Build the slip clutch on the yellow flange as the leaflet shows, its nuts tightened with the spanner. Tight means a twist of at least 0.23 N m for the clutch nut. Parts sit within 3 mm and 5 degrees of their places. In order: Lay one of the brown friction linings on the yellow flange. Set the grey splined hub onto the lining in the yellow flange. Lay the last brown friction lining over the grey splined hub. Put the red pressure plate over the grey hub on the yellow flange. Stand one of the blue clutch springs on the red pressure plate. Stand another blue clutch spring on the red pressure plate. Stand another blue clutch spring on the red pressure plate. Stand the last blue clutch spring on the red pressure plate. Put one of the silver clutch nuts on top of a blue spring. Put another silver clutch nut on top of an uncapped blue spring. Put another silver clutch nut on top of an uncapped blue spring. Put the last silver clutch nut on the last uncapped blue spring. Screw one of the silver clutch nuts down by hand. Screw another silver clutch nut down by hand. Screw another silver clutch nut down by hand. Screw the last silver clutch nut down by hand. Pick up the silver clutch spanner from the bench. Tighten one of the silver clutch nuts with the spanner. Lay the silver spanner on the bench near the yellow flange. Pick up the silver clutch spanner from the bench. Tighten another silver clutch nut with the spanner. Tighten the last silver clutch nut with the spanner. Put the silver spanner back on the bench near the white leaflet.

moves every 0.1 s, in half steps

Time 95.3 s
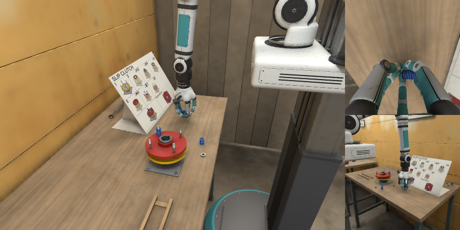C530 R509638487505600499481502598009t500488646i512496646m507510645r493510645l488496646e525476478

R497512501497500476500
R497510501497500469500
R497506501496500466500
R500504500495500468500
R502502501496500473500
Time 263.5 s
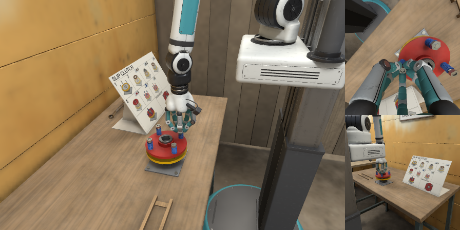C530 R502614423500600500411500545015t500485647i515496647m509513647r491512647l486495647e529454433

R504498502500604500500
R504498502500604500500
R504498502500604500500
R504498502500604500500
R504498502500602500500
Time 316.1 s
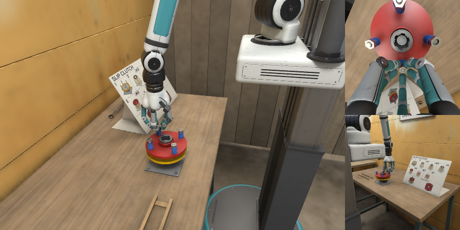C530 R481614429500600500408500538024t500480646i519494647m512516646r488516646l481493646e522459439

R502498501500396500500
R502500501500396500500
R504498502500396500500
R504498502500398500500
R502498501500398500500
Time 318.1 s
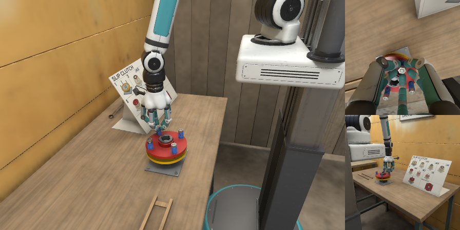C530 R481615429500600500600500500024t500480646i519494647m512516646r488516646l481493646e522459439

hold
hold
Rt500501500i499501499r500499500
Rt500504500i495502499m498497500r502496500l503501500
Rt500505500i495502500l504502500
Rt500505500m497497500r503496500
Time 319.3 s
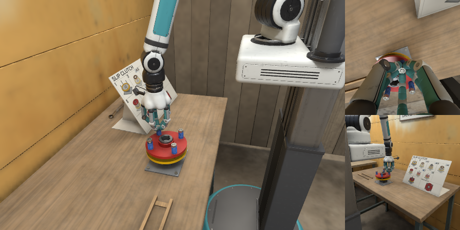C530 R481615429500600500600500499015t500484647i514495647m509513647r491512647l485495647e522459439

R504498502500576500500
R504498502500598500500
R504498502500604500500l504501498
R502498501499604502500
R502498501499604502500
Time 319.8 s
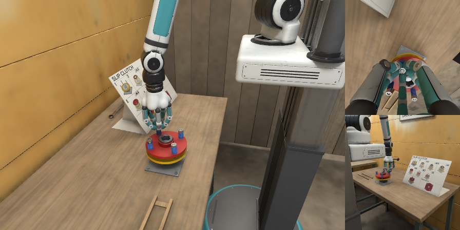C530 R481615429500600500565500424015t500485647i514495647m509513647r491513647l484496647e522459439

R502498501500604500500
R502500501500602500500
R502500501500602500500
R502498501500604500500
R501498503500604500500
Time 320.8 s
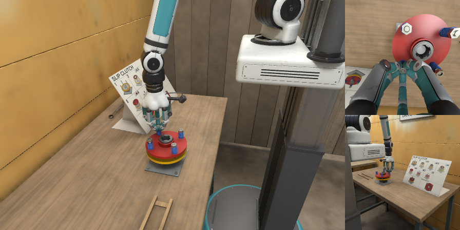C530 R481615429501600500405501468015t500485647i515495648m510513646r491513647l486495646e522459439

R502498501500604500500
R503498504502602501500r502497499l502500500
R503498504502602501500
R504498502499604502500
R503500504499604502500
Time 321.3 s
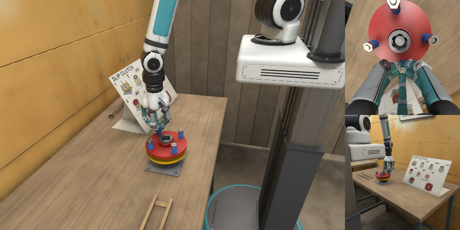C530 R481615429500600500421500561015t500485647i515495648m509513646r491512647l486495646e522459439

R503500504500604500500
R503498504500604500500
R503498504500604500500
R504500502500604500500i494503496m499497499r502498499l501501499
R504500502500602500500
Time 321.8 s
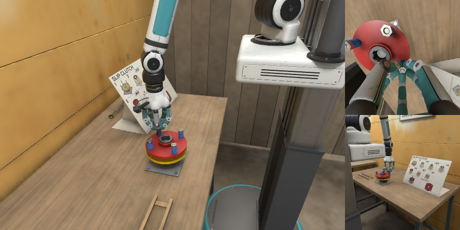C530 R481615429500600500506500600015t500484647i515495648m509513646r491512647l485495646e522459439

R503498504500602500500
R503498504500604500500
R504500502502604501500
R504500502502598501500
R504498502500564500500
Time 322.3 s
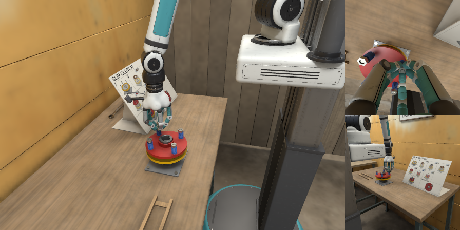C530 R481615429500600500585500553015t500484647i515495647m509512646r491512647l485495646e522459439

R504498502500524500500
R504498502500504500500
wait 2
Ri495502498m500498499r502498499l502500499
Rt500501500i498501500m500499500r501499500l501500500
Rt500499500i501500500m500501500r500501500l499500500
hold
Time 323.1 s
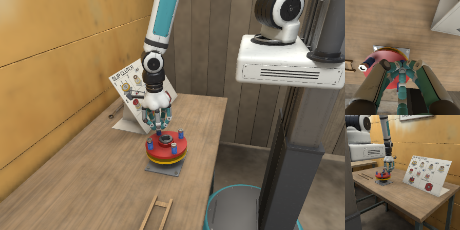C530 R481615429500600500590500543016t500483648i516495648m509513646r490513647l484495647e522459439

R504500502t500499500m501501500r499501500l499500500
Ri501500500m501501500r499501500l499500500
Rt500497500i503499500m502503500r498503500l497499500
Rt500496499i504499500r498503500l497499500
Ri503499500m501501500
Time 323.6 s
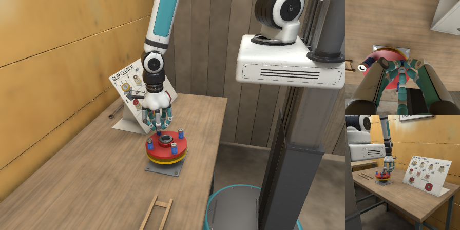C530 R481615429500600500590500543023t500479647i518494647m511515646r489515647l481494646e522459439

Rt500499499l499500500
R502498501500496500500m501500501
R502498501500462500500t500501500
R502498501500422500500t500501500i500500499r500500499
R502498501500400500500
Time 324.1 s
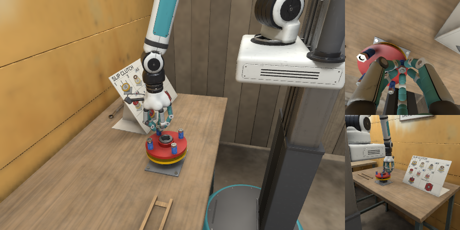C530 R481615429500600500567500574024t500480647i519494647m512516647r488516647l481494646e521459439

R504498502500396500500
R504498502500396500500
R502498501498396499500
R502498501498398499500
R501498503499398502500
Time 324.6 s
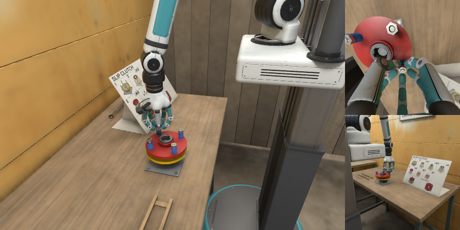C530 R481615429500600500476500597024t500480647i519494646m512516647r488516646l481494646e521459439

R503498504499396502500
R504498502500396500500l500499500
R504498502500396500500
R502498501500396500500
R502498501500398500500
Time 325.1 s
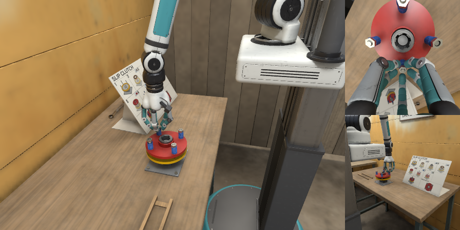C530 R481615429500600500406500534024t500480647i519494646m512516647r488516646l481494646e522459439

R502498501500398500500
R504498502500396500500
R504498502500396500500
R502498501500396500500
R502498501500396500500
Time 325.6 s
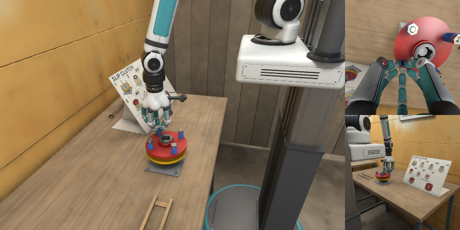C530 R481615429500600500419500441024t500480647i519494646m512516647r488516646l481493646e522459439

R502498501500398500500
R504498502500398500500
R504498502500396500500
R502498501500396500500
R502498501500396500500
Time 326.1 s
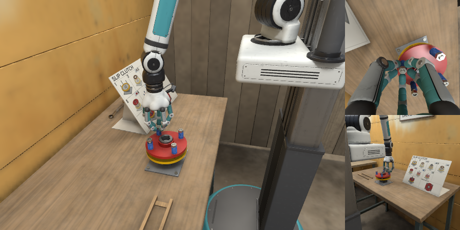C530 R481615429500600500503500400024t500480647i519494646m512516647r488516646l481493646e521459439

R502498501500396500500
R502498501500398500500
R504498502499398502500
R504498502499396502500
R502498501500396500500
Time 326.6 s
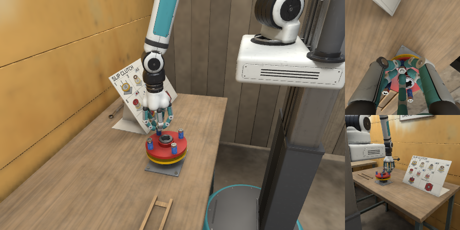C530 R481615429500600500585500447024t500480647i519494646m512516647r488516646l481493646e522459439

R502498501500396500500
R502498501500404500500
R504498502500440500500
hold
hold
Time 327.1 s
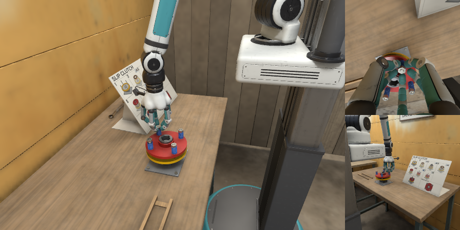C530 R481615429500600500600500500024t500480647i519494646m512516647r488516646l481493646e521459439

hold
Rt500504500i497501500m497497500r502498500l503501500
Rt500505500i496501500m497496500r503497500l504502500
Rt500505500m497496500r503497500l504502500
Rt500505500i496502500m496495500r503496500
Rt500501499i496502500m497495499r500499500l500500499
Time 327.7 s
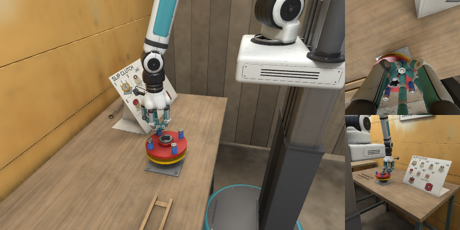C530 R481615429500600500600500499015t500485647i515495647m509512648r491514647l483495647e521459439

Rt500500499i496502500m499499499
Ri495501500r499500499
Rt500503499i498500499m497497498r502497499l503501499
Rt500504499i497501498m496494498r503496498l505502498
hold
R503498499500522500500i497501498r503496498
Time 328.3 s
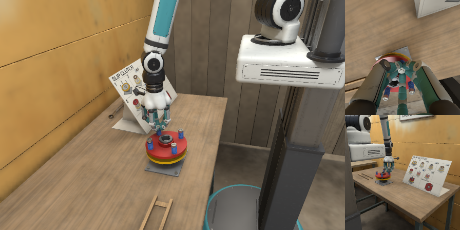C530 R481615429500600500600500497014t500484647i513496647m508510648r491513647l483494647e521459439

R502498501500564500500
R502498501499594502500m496496497
R502498501499602502500
R502498501500604500500
R502498501500604500500
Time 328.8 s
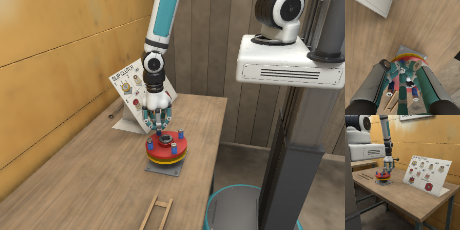C530 R481615429500600500562500421014t500485647i513496647m508511648r491514647l483495646e522459439

R501498503500602500500
R501498503500602500500
R501498503500604500500
R501498503500604500500i497502498r501495498
R501498503500604500500
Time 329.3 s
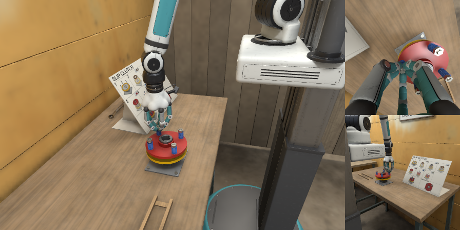C530 R481615429500600500470500405014t500485647i513496647m509511648r491514647l484495646e521459439

R501498503502604501500
R503498504502604501500
R503498504500604500500
R503498504500604500500
R503498504500602500500m494495496r501494497l502501499
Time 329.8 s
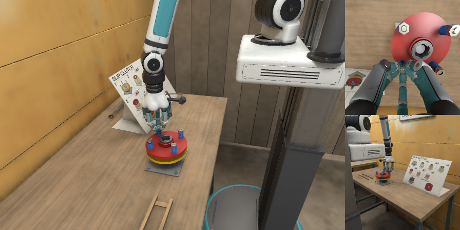C530 R481615429500600500404500472014t500485647i514496647m509511648r491514647l484495646e521459439

R503498504500602500500
R504498505500604500500
R504498505500604500500
R504498505500604500500
R504498505500604500500
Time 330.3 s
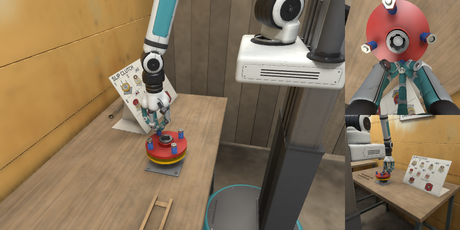C530 R480615429500600500423500564014t500485647i514496647m509511648r491513647l484494646e521459439

R505498503500604500500
R505498503500604500500
R505498503500602500500
R505498503500602500500
R505498503500604500500
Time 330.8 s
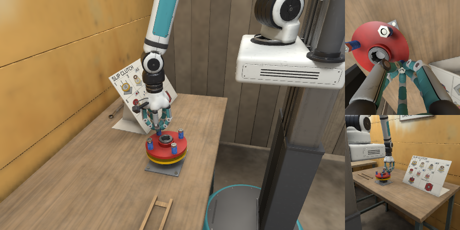C530 R480615429500600500509500600014t500484647i514496647m508510647r491513647l484494646e521459439

R505498503500604500500
R506498501500604500500
R504498500500604500500
R504498500500604500500
R504498500500576500500
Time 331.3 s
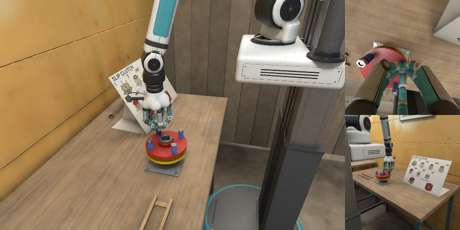C530 R481615429500600500587500550014t500484647i513495647m509510647r491513647l483495646e521459439

R504498500500534500500
hold
hold
Rm495498498r500497499l502499500
Rt500501500i499501500m499499500r500499500l501500500
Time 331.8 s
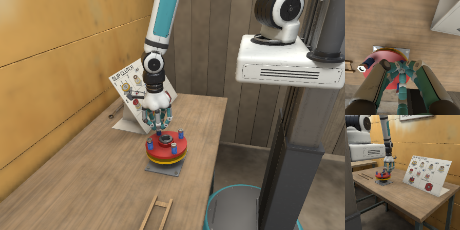C530 R481615429500600500590500543014t500484647i513495647m510510647r491514647l484495647e521459439

Rt500499500i501500500m500501500r500501500l499500500
Rm500501500
Rt500499500i501500500m500501500r499501500l498500500
Rt500499500i501500500
Rt500496500i503499500m501503499r497503500l496499500
Ri504499499m502504499r498502500l497499500
Rl499499500
Rm502503500
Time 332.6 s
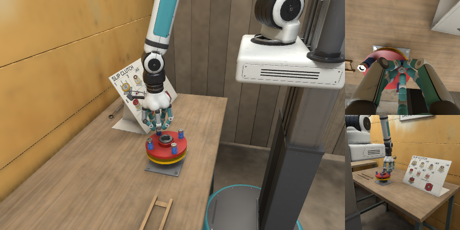C530 R481615429500600500590500543023t500479648i518493646m512514647r489517647l480494647e521459439

R502498501500490500500t500500499m500503500l501500500
R502498501500452500500
R502498501500414500500i500501501m499501500l501500500
R502498501500396500500
R502498501500394500500i500501500
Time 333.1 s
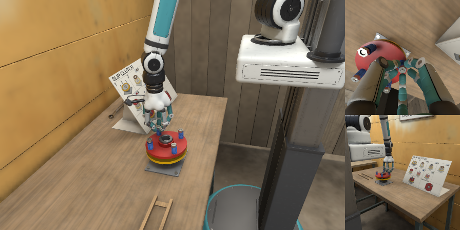C530 R481615429500600500555500584025t500479647i519494647m512516647r488517647l481494647e521459438

R502498501500394500500t500501500
R504498502500402500500
R503498504500442500500
hold
R502498501498498499500
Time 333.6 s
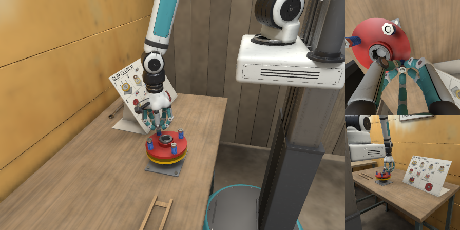C530 R481615429500600501492499600024t500480647i519494646m512516647r488517647l481494647e521459439

hold
hold
Rt500502500i499500500m498498499r501497499l502501500
Rt500505500i496501500m496495499r503495499l505502500
Rr503495500
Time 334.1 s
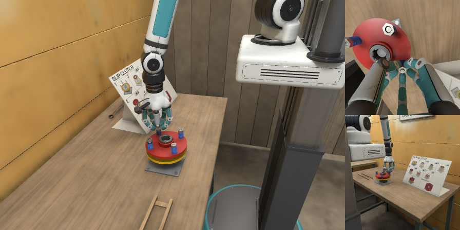C530 R481615429501600500492500600018t500483647i517494646m510514646r490514646l483495647e521459439

Rt500505500i496501500m497496500r503496500l505502500
Rt500500499i495501500m500501500r503496500l505502500
Rt500502499i499500499m499499499r501498499l502501499
Rt500505497i494502497m496494496r504494496l507502496
Rt500509495i490504493m492489493r507490492l512504492
R502498501499510502500t500508496i490503495m493491495r506492494l510503494
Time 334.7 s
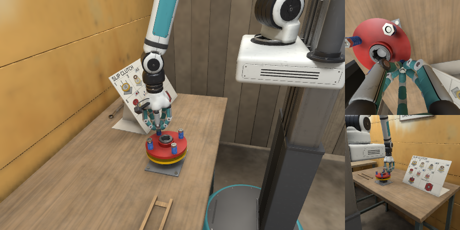C530 R481615429501600500493500600014t500485646i515495646m509512646r491511646l486495647e521460439

R502498501501548503500i491503495
R502498501502586501500m493492495r506492495
R502498501500604500500i491505495
R503498504500608500500i492507495m491492494r505491495l510500495
R503498504500608500500i492508495
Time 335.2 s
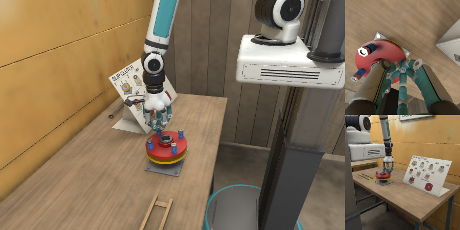C530 R481615429500600500569500572013t500485646i514492646m509511646r493512646l486498646e521460438

R501498503500596500500t500509496i491510494m491491493r504490494l512499494
R503498504500558500500t500510495i489511492m491490492r505488493l513499493
Rl513498493
R503498504500504500500i490512492r504488493
Rl513497493
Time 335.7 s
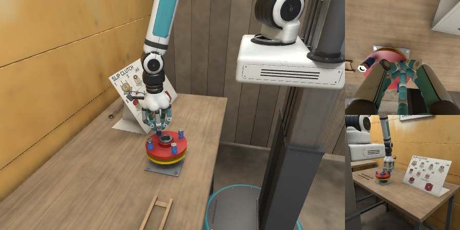C530 R481615429500600500590500543012t500485647i514493646m509512646r493512646l487497646e521460439

hold
R502498501i490513492
hold
hold
hold
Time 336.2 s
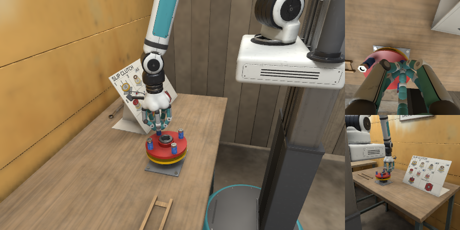C530 R481615429500600500590500543012t500486646i514494646m508512646r493511646l487496646e521460438

Ri490513492m492488492r504488493l513498494
hold
hold
hold
Ri489501494m493488492r505490494l512500493
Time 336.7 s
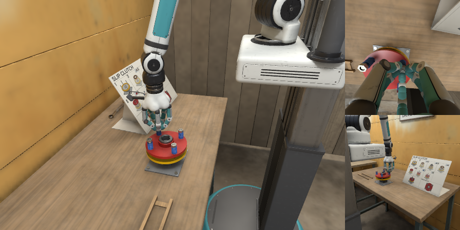C530 R481615429501600500590499543012t500485647i515504644m508512646r492510645l488495646e521460438

Ri490497495l512501493
Rt500505497i496498498m495494496r503495497l506501497
Rt500501500i502500500m498500500r500501500l501500500
Rt500499500i503501500m498501500l499500500
Ri503500500r499501500
Rt500499499i503500500m499500499l499499499
Rm500500499r499500499
Rt500497499i503499500m502502499r498502499l497498499
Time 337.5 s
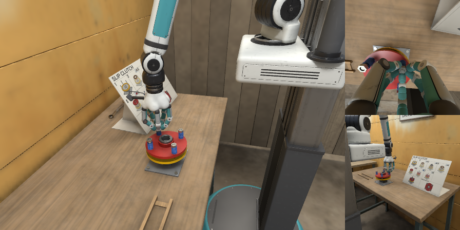C530 R481615429501600500590499543016t500483646i519504644m507514646r491512646l485495646e521460438

Rt500497500i501499500m503502499
Ri500499500m504502500l498499500
Ri499498501m502501501r499501501l498500501
R504498502500484500500i499495502r499502501
R504498502499456502500i500494502m500500501
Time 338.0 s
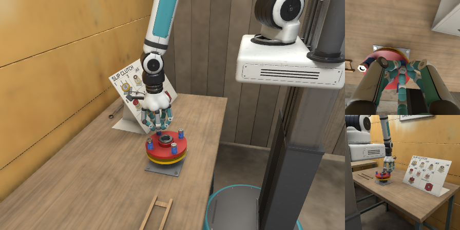C530 R481615429501600500588499547022t500480646i519501645m511516646r489514646l482493646e521460438

R503496504499452502500i500494501
R503496504500474500500i500496501m501500500r500501501l499500500
hold
Ri500498500
Ri500499500
Rt500503500i497500500m498497500r502497500l503501500
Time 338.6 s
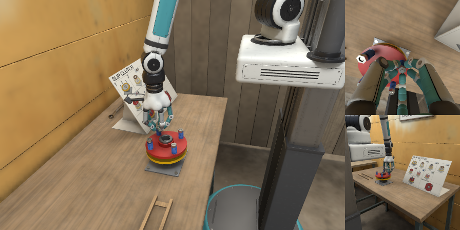C530 R481615429500600500576500565024t500480646i519494646m511516647r488516647l481493646e521459439

Rt500505500i496501500m497496500r503496500l504502500
Ri495501500m497496500r503496500
Rt500505500i495501500m497495500r504495500l504502500
Rt500500499i495502500m498497500r501499499l505502500
Rt500502499i497501499m498497498r503497498l503501499
Rt500506496i493503495m495493494r506492494l507502495
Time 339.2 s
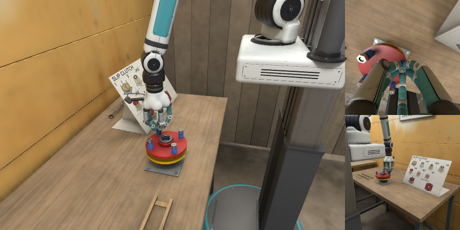C530 R481615429500600500576500565016t500484647i515495648m509512648r490513647l485495648e521459439

Rt500510495i488504492m492489491r509488492l512504492
R504500502500516500500i487505491m491488491r509487491l513504491
R504498502500544500500
R504498502500548500500r509489492l512504493
R504498502500526500500r508489493l512503494
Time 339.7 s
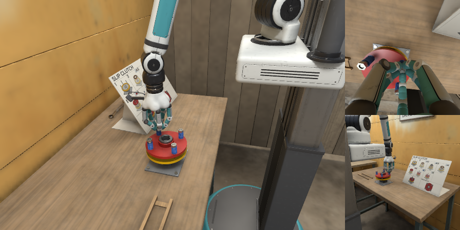C530 R481615429500600500589500546013t500485646i514493646m509511646r493512646l486497645e521460439

Ri488508492m490490492r506489493l512501494
hold
hold
Rt500505498i494505497m496494497r503494497l506500497
Rt500499500i499500500m501499500r501500500l500501500
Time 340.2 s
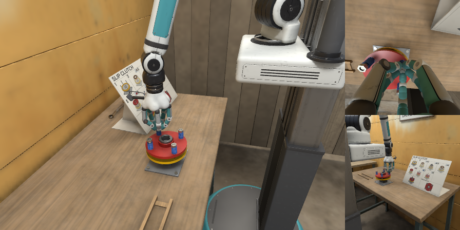C530 R481615429500600500590500543014t500484647i514493647m509512646r493512647l486497646e521460439

Ri501500500m501500500r500501500l499500500
Rm501500500
R501498503t500500499i501500499m501501499r499501499l499500499
Rt500499499
Rt500498500i503499500m502502500r498502500l498499500
Rt500497500i502499500r499502500l498499500
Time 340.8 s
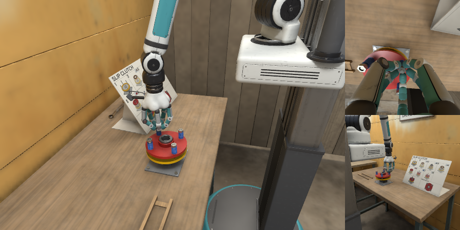C530 R481615429501600500590499543019t500481646i517492646m511513646r491514646l483496646e521460439

R502498501499476502500t500499500r499501500
R503498499499434502500i501501500m501501500r499502500
R504498500500430500500m501502500r498501500l500499500
R504498502500462500500i501502500
Rl499499500
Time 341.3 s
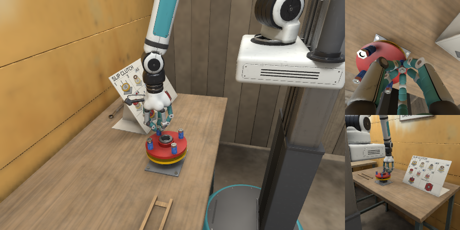C530 R481615429500600500567500575023t500481646i518493646m512516646r489516646l482495646e521459439

hold
Rt500499500
Rt500503500i498501500m498498500r502497500l502500500
Rt500504500i496502500m497497500r502496500l503500500
Rr502496500l503500500
Rt500504500i496502500m497496500r503496500l503501501
Rt500499500i496501500m497496500r503496500l503501501
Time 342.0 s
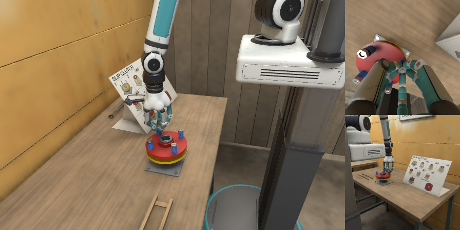C530 R481615429500600500567500574016t500484647i515495647m510513646r490513647l483495646e521459439

Ri500499500m497496500r500500499l504501500
Rt500503499i497501498m498498498r502496498l503501498
Rt500507497i492503495m495494495r505492495l508503495
Rt500511495i487505492m492490492r509488492l513504492
Ri486505492m492489492r509488491l513505492
R502498501500524500500
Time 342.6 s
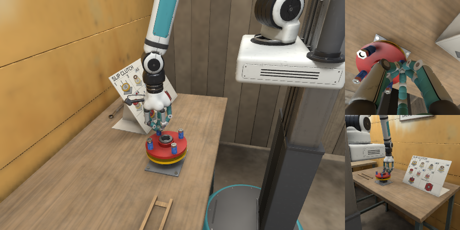C530 R481615429500600500568500573013t500485646i513495646m508511646r493512646l485495646e521459439

R502498501500566500500i488504493
R502496501500570500500t500506497i492503496m494494496r504490495l508503496
R502496501500538500500i492505496m492495496l508501496
Rt500507496i492508495m490495495r503488494l509499496
Rt500508496i491509494m489494494r504487493l510499495
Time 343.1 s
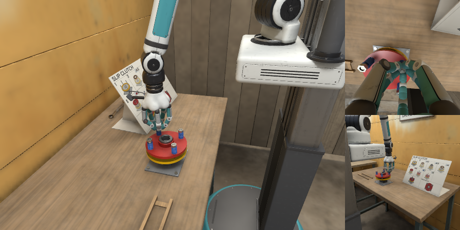C530 R481615429500600500590500543014t500485646i513493646m510510646r492512647l485497646e521460439

R504498502t500509495i490510493m488493492r505486492l512499494
Rt500505497i495505496m494496496r504493496l506500497
Rt500499500i500499500m501500500r501501500l500501500
Rr501502500l499501500
Rt500499500i501500500m501501500l499500500
Rt500499500i501500500r500501500l499500500
Rt500499500i501500500m500501500r500501500l499500500
Rt500495500i505499500m502504500r497505500l495499500
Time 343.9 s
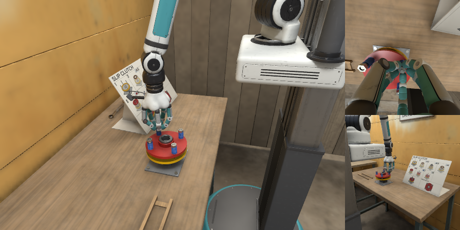C530 R481615429500600500590500543018t500482647i515492647m512512646r491514647l483496646e521459439

Rt500495500i506500500m502506500r496505500l494498500
Rr496504500l495497500
R502498501i504501500l498498500
Rm500502500
Ri501501500r499500500
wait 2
